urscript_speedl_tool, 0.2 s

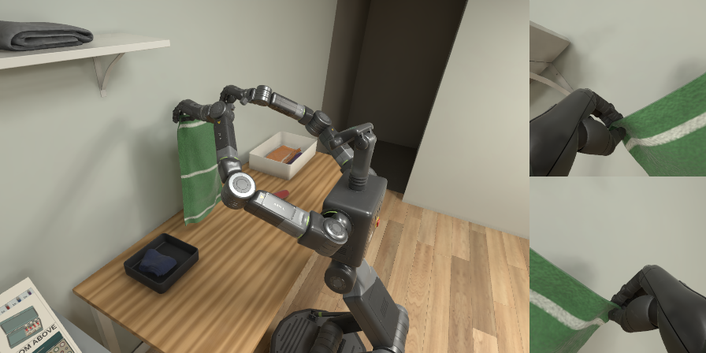R -179 440 1406, -59 73 34, -64 -68 36, 0, tips 14 39 125, 21 50 126, 2 48 125, -13 47 122, -27 49 110. L -308 439 1176, -60 73 33, 64 68 -36, 0, tips 17 -47 122, 22 -56 126, 5 -54 125, -13 -49 122, -27 -51 110. Base. Camera 1052, 2 50 86, 100 -5 0

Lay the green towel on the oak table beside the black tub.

speedl(in_tool([0.002, 0.042, 0.101, -0.11, 0.00, -0.01]), a=5) # right
rq_move(255) # right
set_thumb([0.000, 0.000, 0.000]) # right
set_index([0.000, 0.000, 0.000]) # right
set_middle([0.000, 0.000, 0.000]) # right
set_ring([0.000, 0.000, 0.000]) # right
set_little([0.000, 0.000, 0.000]) # right
speedl(in_tool([-0.003, -0.038, 0.104, 0.10, -0.02, -0.04]), a=5) # left
rq_move(255) # left
set_thumb([0.000, 0.000, 0.000]) # left
set_index([0.000, 0.000, 0.000]) # left
set_middle([0.000, 0.000, 0.000]) # left
set_ring([0.000, 0.000, 0.000]) # left
set_little([0.000, 0.000, 0.000]) # left
set_base([0.000, 0.000, 0.00])
